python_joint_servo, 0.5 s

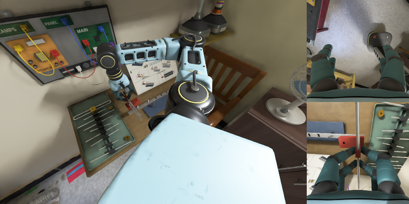R joints 92 85 -90 127 89 -96 -20, 362 -342 1001, -3 -7 -100, 47 88 -8, 3, tips 19 -8 129, 19 11 131, -19 4 130, -19 -5 130. L joints -66 77 93 122 100 -115 111, 304 440 1112, 0 0 -100, 0 -100 0, 112, tips 19 66 131, 19 -66 131, -19 -66 131, -19 66 131. Torso joints 723. Base. Head -66 52. Camera 82 -69 1416, 25 -56 -79, -91 -41 0
right.servo_j([1.603, 1.486, -1.570, 2.213, 1.558, -1.667, -0.350])
right.gripper.move(0.003)
right.move_thumb(0.019, -0.008, 0.129)
right.move_index(0.019, 0.011, 0.131)
right.move_middle(-0.019, 0.004, 0.130)
right.move_ring(-0.019, -0.005, 0.130)
left.servo_j([-1.160, 1.342, 1.632, 2.123, 1.745, -2.011, 1.929])
left.gripper.move(0.112)
left.move_thumb(0.019, 0.066, 0.131)
left.move_index(0.019, -0.066, 0.131)
left.move_middle(-0.019, -0.066, 0.131)
left.move_ring(-0.019, 0.066, 0.131)
torso.move(0.723)
base.move(0.000, 0.000, 0.000)
head.move(-1.153, 0.907)

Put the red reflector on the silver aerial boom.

right.servo_j([1.592, 1.490, -1.576, 2.217, 1.552, -1.664, -0.324])
right.gripper.move(0.000)
right.move_thumb(0.019, 0.017, 0.114)
right.move_index(0.019, -0.033, 0.093)
right.move_middle(-0.019, -0.032, 0.097)
right.move_ring(-0.019, 0.032, 0.098)
